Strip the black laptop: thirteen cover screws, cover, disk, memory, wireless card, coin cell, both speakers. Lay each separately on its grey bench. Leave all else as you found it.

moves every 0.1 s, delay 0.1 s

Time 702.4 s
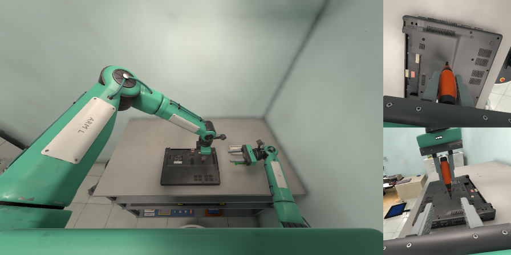C546 R554657349401512499499499600050e594647258 L518658348500600500501500400026e448543333 E500546

hold
L499501498
L499498498500503500500
L499497498500524500500
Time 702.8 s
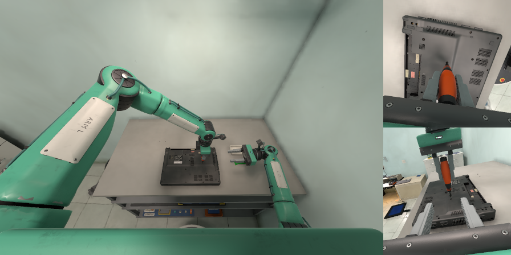C546 R554657349401512499499500600050e594647257 L517658348500600500499500400026e447543333 E500546

L499497499500546500500e494506501
L499498499500557500500
L499499499500560500500e493509501
L498500499500560500500
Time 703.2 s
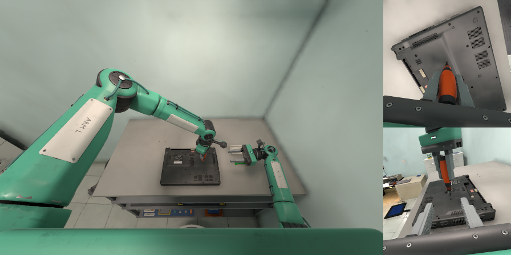C546 R554657349401512499499500600050e594647257 L517658348500600499430500429026e444546333 E500546

L499499499500561500500e495509501
L499499499500560500500
L499499499500560499500e497508501
L498500499500560500500
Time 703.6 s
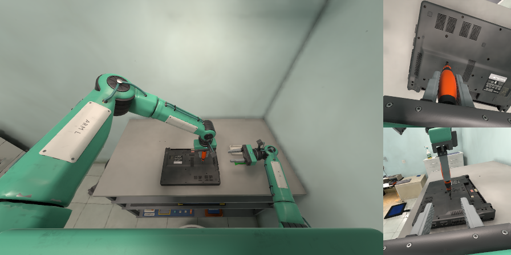C546 R554657349401512499499499600050e594647257 L517658348500600499401500511026e442549333 E500546

L499499499501560500500e496506500
L499499498500560500500
L499498499500560500500e496505500
L499499500500560500500
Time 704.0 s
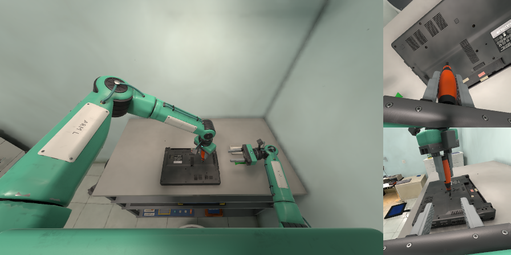C546 R554656349401512499499500600050e595647257 L517656348500600499446501584026e440550333 E500546

L499499499500560500500e498504500
L499499499500561500500
L499499499501560500500e498503500
L499500499500560500500
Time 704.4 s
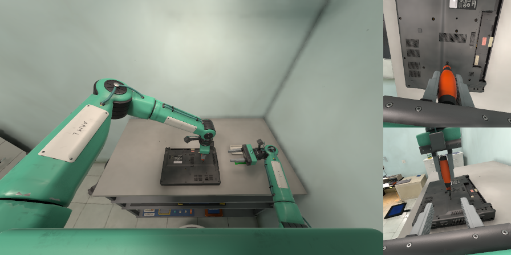C546 R555656349401512499499500600050e594647257 L517657348500600500533501595026e439553333 E500546

L499499499500560500500e499503500
L499499499500560500500
L500499499500561499500e499503500
L500500499500560499500
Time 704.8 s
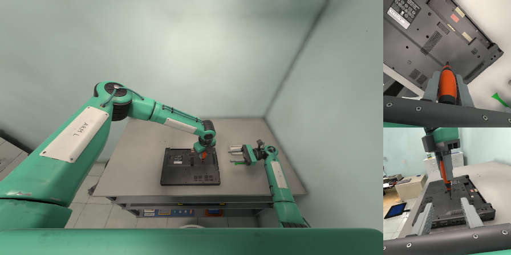C546 R554657349401512499499499600050e594647257 L517658348500600499594501533026e439554333 E500546

L499499499501560500500e499503500
L499499499501560500500
L500498499500560500500e500503500
L499499499500560500500
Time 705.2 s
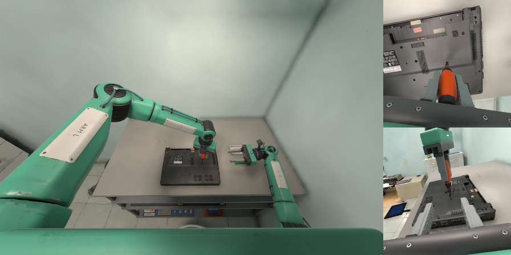C546 R554656349401512499499500600050e594647257 L518658348500600500585500447026e438555333 E500546

L499500499500556500500e501502500
L499503498500534500500
L499504499500509500500
L499504498500478500500
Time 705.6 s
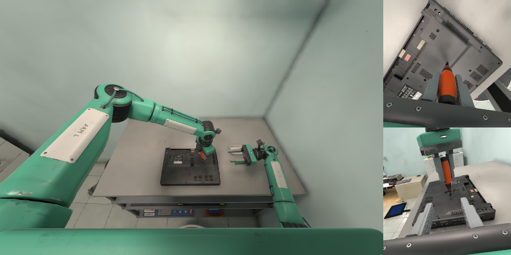C546 R555657349401512499499499600050e594647257 L518658348500600500548500412026e438556334 E500546

L499504499500453499500e501504500
L498504499500441499500e501502500
L498504499499439500500e502503500
L499504499500438500500e503503500
